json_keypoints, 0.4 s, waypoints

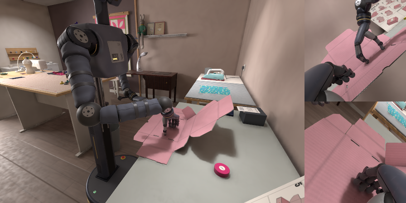R 451 -43 876, 0 0 -100, 5 100 0, 72, tips 16 2 124, 21 92 125, 4 86 124, -12 90 122, -28 92 108. L 232 104 882, 56 -19 -81, -76 28 -59, 96, tips 15 12 123, 21 -106 124, 4 -106 125, -12 -107 121, -28 -105 102. Base. Camera 637 -700 1316, -37 85 -37, 92 39 -1
{"right": {"points": [450.3, -43.3, 996.1, 448.6, -88.7, 875.9, 452.7, 2.8, 876.3], "thumb": [15.9, 2.3, 123.8], "index": [20.9, 91.8, 124.8], "middle": [4.2, 85.9, 124.0], "ring": [-12.4, 90.0, 121.7], "little": [-27.9, 91.8, 108.3]}, "left": {"points": [164.7, 126.3, 979.1, 187.9, 120.1, 848.0, 275.9, 88.0, 916.4], "thumb": [15.2, 12.1, 123.0], "index": [21.3, -105.7, 123.8], "middle": [3.7, -105.8, 125.3], "ring": [-12.4, -107.4, 121.4], "little": [-28.3, -104.6, 102.1]}, "base": [0.0, 0.0, 0.000]}

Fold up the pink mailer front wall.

{"right": {"points": [450.2, -46.2, 978.5, 447.3, -91.0, 858.5, 451.2, -1.2, 858.6], "thumb": [15.0, 5.4, 124.5], "index": [21.2, 90.2, 125.3], "middle": [3.6, 88.7, 125.3], "ring": [-12.5, 90.3, 121.7], "little": [-28.0, 91.8, 108.6]}, "left": {"points": [141.2, 66.0, 926.0, 175.8, 49.6, 798.3, 253.2, 13.2, 876.6], "thumb": [15.0, 12.0, 123.1], "middle": [3.8, -105.9, 125.3], "ring": [-12.4, -107.3, 121.4], "little": [-27.8, -104.4, 102.5]}}
